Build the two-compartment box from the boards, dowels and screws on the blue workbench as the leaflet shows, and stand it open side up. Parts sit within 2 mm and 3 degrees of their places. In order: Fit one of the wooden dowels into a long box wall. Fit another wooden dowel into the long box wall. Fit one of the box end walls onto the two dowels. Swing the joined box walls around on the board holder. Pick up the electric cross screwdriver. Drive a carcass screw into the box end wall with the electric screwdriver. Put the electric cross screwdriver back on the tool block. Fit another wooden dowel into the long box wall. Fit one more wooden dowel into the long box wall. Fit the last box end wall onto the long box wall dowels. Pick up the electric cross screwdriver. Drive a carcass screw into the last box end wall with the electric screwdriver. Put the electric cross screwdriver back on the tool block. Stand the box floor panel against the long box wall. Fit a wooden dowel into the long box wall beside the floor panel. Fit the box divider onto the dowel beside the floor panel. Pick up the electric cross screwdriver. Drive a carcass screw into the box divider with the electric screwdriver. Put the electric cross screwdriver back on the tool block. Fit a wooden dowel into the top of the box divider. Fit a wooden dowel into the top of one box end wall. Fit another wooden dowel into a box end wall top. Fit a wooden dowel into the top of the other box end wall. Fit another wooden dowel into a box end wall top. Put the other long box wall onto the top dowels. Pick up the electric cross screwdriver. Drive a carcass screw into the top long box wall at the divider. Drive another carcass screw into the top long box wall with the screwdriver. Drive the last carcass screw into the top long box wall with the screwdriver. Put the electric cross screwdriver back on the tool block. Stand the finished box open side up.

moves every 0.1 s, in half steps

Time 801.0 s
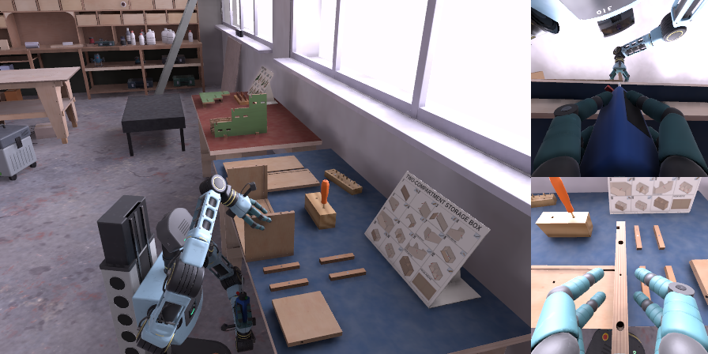C525 R494674542572567518524500403040t519472631i519528631m481528631r481472631e441678469 L476770540500400498522502402015t520515628i519484630m481484629r481518629e458798611

R425430482
R435440485499500502500
R450454487
R468474492
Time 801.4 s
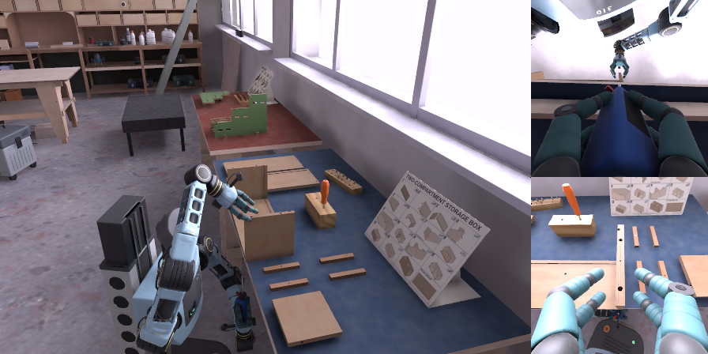C525 R485665539572567519524501403040t519472631i519528631m481528631r481472631e435675471 L476770540500400498522502402015t520515628i519484630m481484629r481518629e458798611

hold
hold
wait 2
Lt498462471m500550447
hold
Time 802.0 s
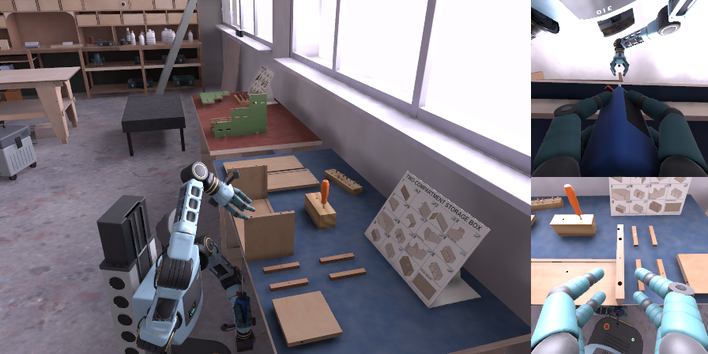C525 R482662539572567518524500403040t519472631i519528631m481528631r481472631e434675472 L476770540500400498522502402015t521515628i519484630m481484629r481518629e458798611

R500500500
hold
hold
R498500499
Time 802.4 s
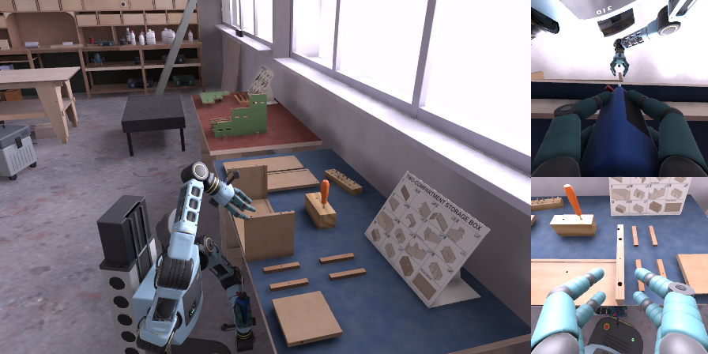C525 R482663539572567518524500403040t519472631i519528631m481528631r481472631e434675472 L476770540500400498522502402015t521515628i519484630m481484629r481518629e458798611

hold
hold
B499500500
B494497500
B483493500
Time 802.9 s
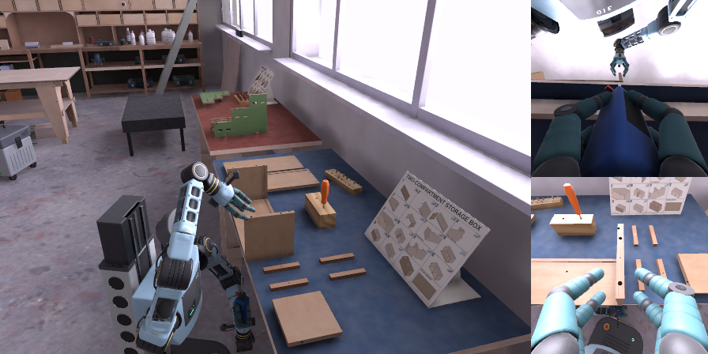C525 R482663539571568518524500403040t519472631i519528631m481528631r481472631e433675471 L475770540501400498522502402015t521515628i519484630m481484629r481518629e457798611

B470488500
B459484500
B450480500
B444477500
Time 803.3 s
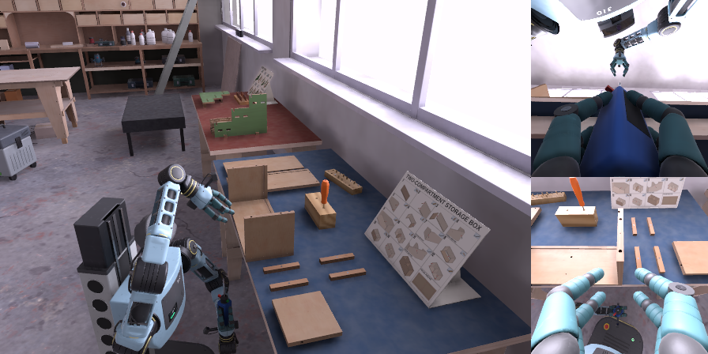C525 R462663534572567518524500403040t519472631i519528631m481528631r481472631e416675468 L455770535500400498522502402015t521515628i519484630m481484629r481518629e440798607

B440476500
B439475500
B440476500
B445478500
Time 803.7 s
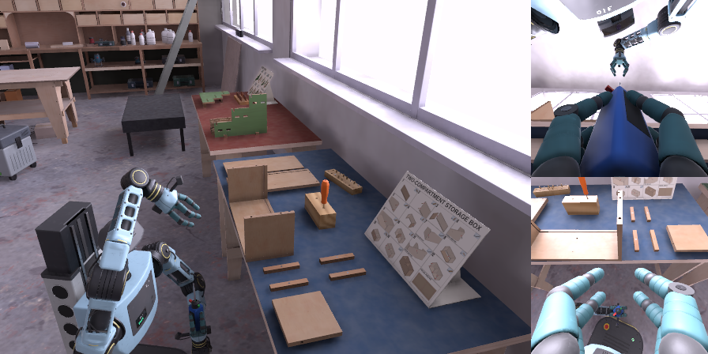C525 R435662527572567518524500403040t519472631i519528631m481528631r481472631e390675461 L429769529500400498522502402015t521515628i519484630m481484629r481518629e414798600

B453481500
B463485500
B473489500
B486494500
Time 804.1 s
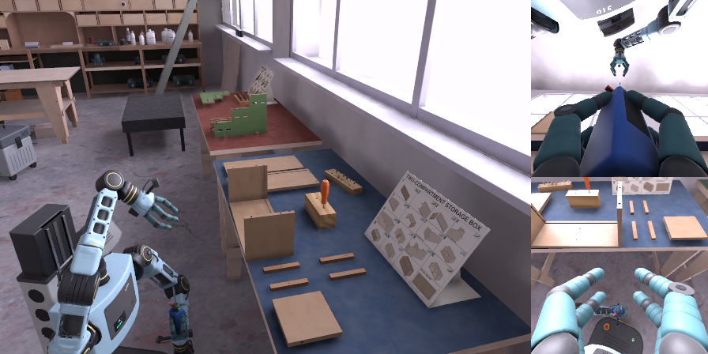C525 R420662524572567518524500403040t519472631i519528631m481528631r481472631e373675457 L414769525500400498522502402015t521515628i519484630m481484629r481518629e397798596

hold
hold
hold
hold
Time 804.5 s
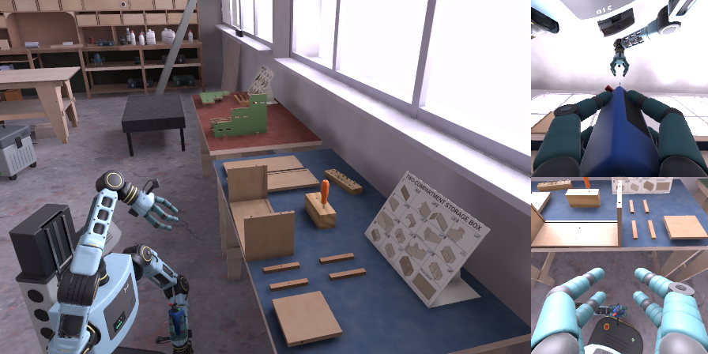C525 R421663524572568518524500403040t519472631i519528631m481528631r481472631e372675456 L414770525500400498522502402015t521515628i519484630m481484629r481518629e396798596

hold
R498496499 L498494499
R498490499e500490500 L498488499e500490500
R498478499e500480500 L498476499e500478500
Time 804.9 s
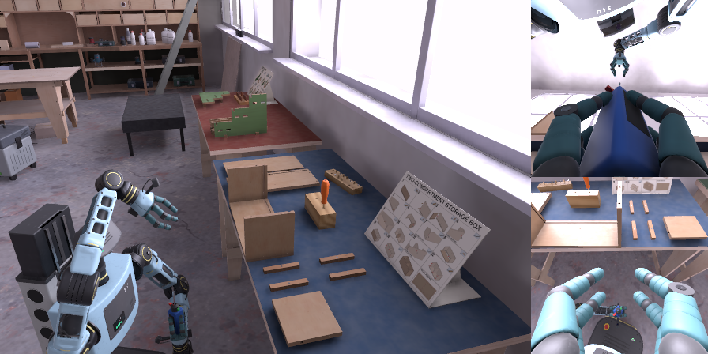C525 R421662524572567518524500403040t519472631i519528631m481528631r481472631e372675457 L414769525500400498522502402015t521515628i519484630m481484629r481518629e396798596

R496466500e501466498 L498464499e500466500
R496454500e500456500 L498454499e500456500
R497444501e500450504 L500442500e501448503
R498434499e497446510 L500432500e502444505
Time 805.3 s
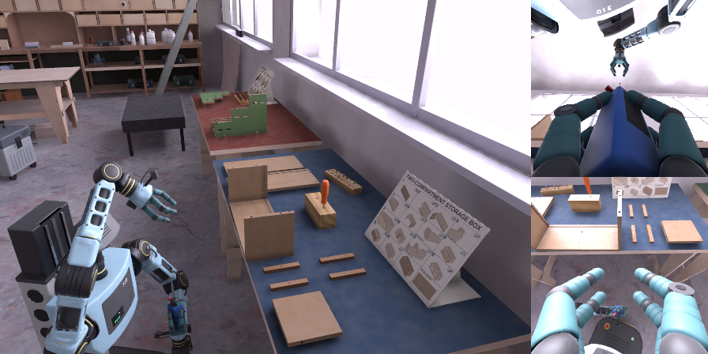C525 R420654524572567518524500403040t519472631i519528631m481528631r481472631e372668457 L414761525500400498522502402015t521515628i519484630m481484629r481518629e396792596

R498436499e498446508 L500434500e503444504
R498440499e500446504 L498438499e501446503
R497446501e500446500 L497444501e500446500
R498444499e500446500 L497442501e500446500
